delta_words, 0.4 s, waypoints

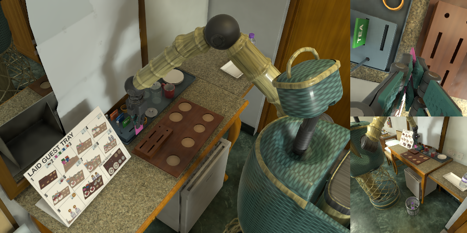R -164 1287 1140, 0 100 1, 82 0 -57, 4. Base. Camera 2178, 0 74 68, 100 0 0

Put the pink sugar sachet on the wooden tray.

R right 53 up 5 near 71 ccw 2 tipright 1 close 4 B500500500
